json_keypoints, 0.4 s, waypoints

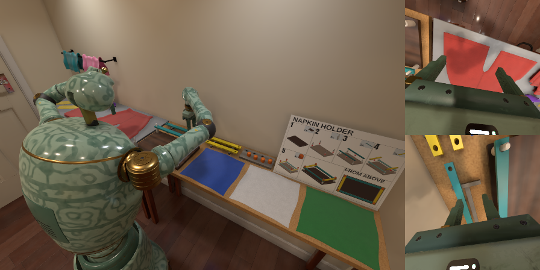R 636 -110 93, 0 0 -100, -100 7 0, 42. L 432 355 190, 0 0 -100, 0 100 0, 110. Base. Camera -167 -610 687, 73 39 -57, 47 -88 0
{"right": {"points": [636.4, -110.1, 212.8, 667.1, -111.9, 92.7, 605.4, -107.3, 92.9]}, "left": {"points": [432.3, 355.4, 309.7, 432.2, 420.5, 189.7, 432.4, 290.5, 189.7]}, "base": [0.0, 0.0, 0.000]}

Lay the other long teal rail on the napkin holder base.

{"right": {"points": [668.1, -109.6, 178.2, 699.7, -111.3, 58.4, 638.0, -106.9, 58.0]}, "left": {"points": [432.2, 355.4, 309.6, 432.1, 420.4, 189.6, 432.2, 290.4, 189.7]}, "base": [0.1, 0.3, 0.000]}
